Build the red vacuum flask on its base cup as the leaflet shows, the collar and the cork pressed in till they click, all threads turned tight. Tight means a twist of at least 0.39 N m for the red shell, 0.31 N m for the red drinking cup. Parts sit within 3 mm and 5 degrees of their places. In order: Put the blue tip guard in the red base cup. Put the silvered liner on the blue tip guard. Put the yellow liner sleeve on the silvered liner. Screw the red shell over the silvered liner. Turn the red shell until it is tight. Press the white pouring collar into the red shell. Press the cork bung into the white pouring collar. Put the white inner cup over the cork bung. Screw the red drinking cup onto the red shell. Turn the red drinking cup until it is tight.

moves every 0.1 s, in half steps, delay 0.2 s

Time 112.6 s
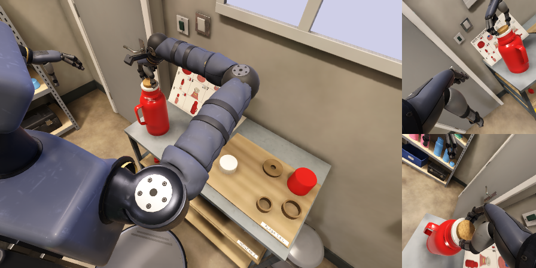C551 R454632427500600501438499578046t515513624i524574625m507574625r490542556l478542551e531580358 L371632432519597517428526435096t515512623i521394624m504394625r487393622l472396602e314632349

Rt500498500i500504500m500504500
R501494498t500495500i500508500m500508500r500499502l500499502
R500474500t500489500i500515500m500515500r501497503l500498504
R503450500t500484500i500521500m500521500r500499506l500499503
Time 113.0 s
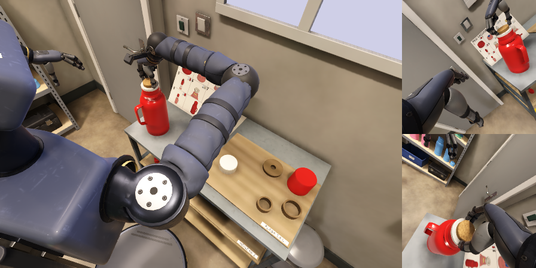C551 R454632427500600500438500578053t515509624i524577625m507577625r490542556l478542551e531580357 L371633433519597517428526435096t515512623i521394624m504394625r487393622l472396602e314632349

R514430491500502500500t500484499i500520499m499520500r500500504l501498503
R532422477500504500500m499513500r500500503l501498503e523460472
R560446457500508500500i500505499r500500502l501499503e549470454
R582480444500512500500r500500502e571490438
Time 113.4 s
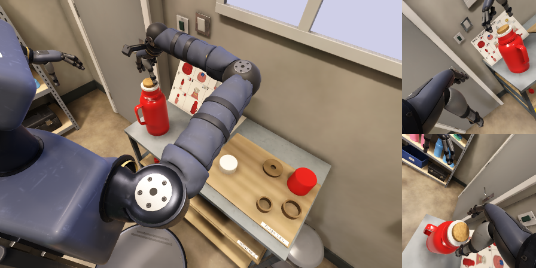C551 R455623427500600500438500579093t515492624i524600625m507600626r490540561l478540555e532577356 L371633433519597517428526435096t515512623i521394624m504394625r487393622l472396602e314632349

R593508440499514502500r500500502e577504430
R592522441497512500500r500500502l500500501e572512427
R585536444498512499500r500500502e564518428
R578550446498512499500l500501501
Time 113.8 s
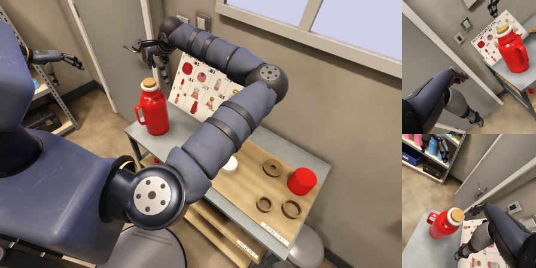C551 R471616416500600501445499583096t515488623i524605624m506605626r490540564l479538558e546573344 L371632433519597517428526435096t515512623i521394624m504394625r487393622l472396602e314632349

R573560450498510499500
R572570451498510499500
R569572454500510500500
R568574453500510500500
